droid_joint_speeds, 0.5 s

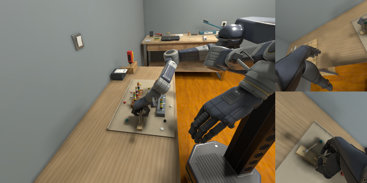R joints 23 77 -95 78 41 -77 85, 606 -110 851, 0 -1 -100, 93 -36 1, 5, tips 18 33 106, 18 61 108, 7 43 74, -10 40 66, -22 39 60. L joints -49 97 60 116 -75 -99 -63, 442 230 1088, 0 0 -100, -100 0 0, 96, tips 15 12 123, 21 -106 124, 4 -106 125, -13 -107 122, -28 -104 102. Torso joints 539. Base. Camera 669 457 1402, -9 -83 -55, -98 15 -8

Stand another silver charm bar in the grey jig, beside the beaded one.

[0.00, 0.00, 0.00, 0.00, 0.00, 0.00, 0.00, 1.00, 0.000, 0.006, 0.000, 0.002, -0.016, -0.002, 0.000, 0.000, 0.000, 0.000, 0.000, 0.000, 0.000, 0.000, 0.000, 0.00, 0.00, 0.00, 0.00, 0.00, 0.00, 0.00, 0.00, 0.000, 0.000, 0.000, 0.000, 0.000, 0.000, 0.000, 0.000, 0.000, 0.000, 0.000, 0.000, 0.000, 0.000, 0.000, 0.000, 0.000, 0.000, 0.000]
